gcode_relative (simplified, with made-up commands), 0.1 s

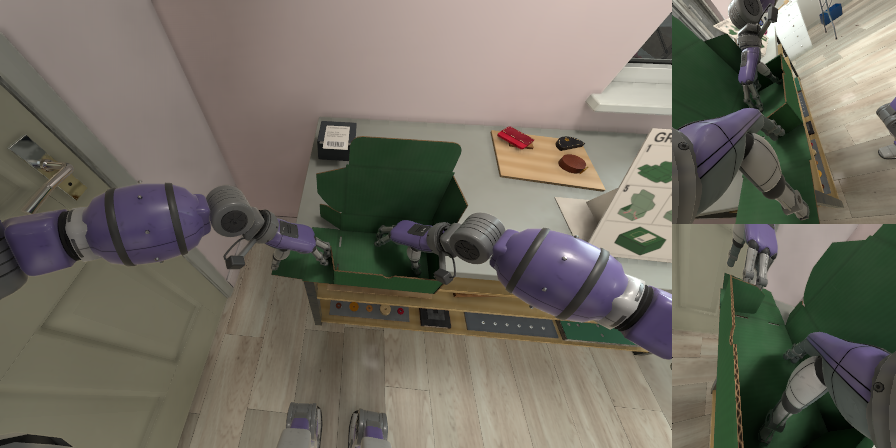R 428 -118 814, 3 2 -100, 62 78 3, 96, tips 16 -13 122, 24 105 124, 6 109 125, -10 41 66. L 374 115 840, -1 4 -100, -27 96 4, 96, tips 15 12 123, 23 -105 125, 6 -105 126, -10 -40 66. Base. Head 5 55. Camera 116 7 1383, 57 5 -82, 9 -100 0

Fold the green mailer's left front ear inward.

T1 G91 G1 X0.0 Y0.0 Z0.0 A0.0 B0.0 C0.0 S89.5
T2 G91 G1 X5.0 Y-5.8 Z0.5 A0.4 B0.3 C-2.8 S96.0
